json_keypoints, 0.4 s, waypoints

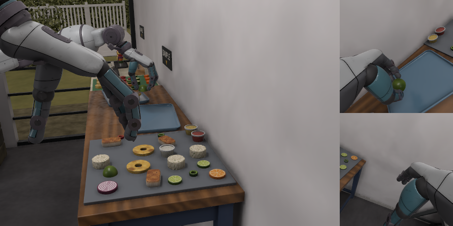R 582 -329 312, 1 0 -100, 100 0 1, 119, tips 21 -14 152, 30 130 154, 6 130 155. L 676 598 141, -1 -1 -100, -100 9 1, 32, tips 21 -29 153, 34 -82 155, 9 -81 154. Camera 679 -805 496, 7 94 -33, 100 -9 -3
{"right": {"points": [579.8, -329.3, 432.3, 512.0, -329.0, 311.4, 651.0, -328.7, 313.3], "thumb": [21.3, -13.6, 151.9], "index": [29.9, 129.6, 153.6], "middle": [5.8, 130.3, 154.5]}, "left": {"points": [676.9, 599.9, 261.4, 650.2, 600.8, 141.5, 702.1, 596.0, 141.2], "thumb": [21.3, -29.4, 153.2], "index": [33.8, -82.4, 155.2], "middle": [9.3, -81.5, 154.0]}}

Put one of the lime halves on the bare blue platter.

{"right": {"points": [580.5, -329.3, 432.3, 512.6, -329.1, 311.4, 651.6, -328.9, 313.2], "thumb": [21.2, -13.5, 151.9], "index": [30.0, 129.5, 153.6]}, "left": {"points": [679.6, 673.9, 203.1, 660.5, 676.1, 83.1, 697.6, 669.6, 83.0], "thumb": [21.2, -33.7, 152.6], "index": [33.8, -80.1, 154.1], "middle": [9.2, -79.8, 153.4]}}
